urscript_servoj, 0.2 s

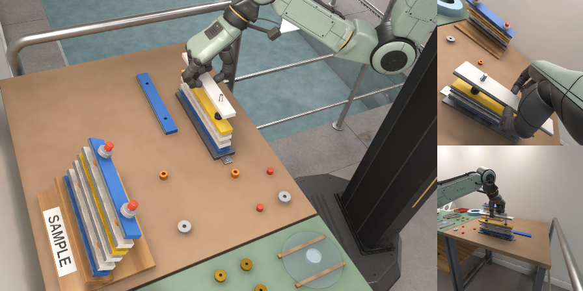R joints 20 0 114 20 -82 -30, 541 -74 135, 0 0 -100, 97 24 0, 17, tips 22 31 129, 23 80 130, 8 54 76, -14 51 67. Torso joints 772. Base. Camera 733 692 812, -20 -63 -75, -98 20 9
servoj([0.3420, 0.0066, 1.9846, 0.3433, -1.4376, -0.5318])
rq_move(218)
set_thumb([0.022, 0.031, 0.129])
set_index([0.023, 0.080, 0.130])
set_middle([0.008, 0.054, 0.076])
set_ring([-0.014, 0.051, 0.067])
set_torso([0.772])
set_base([0.000, 0.000, 0.0000])

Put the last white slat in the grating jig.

servoj([0.3395, 0.0007, 1.9696, 0.3431, -1.4170, -0.5369])
rq_move(251)
set_thumb([0.023, 0.035, 0.127])
set_index([0.023, 0.075, 0.128])
set_ring([-0.014, 0.051, 0.068])
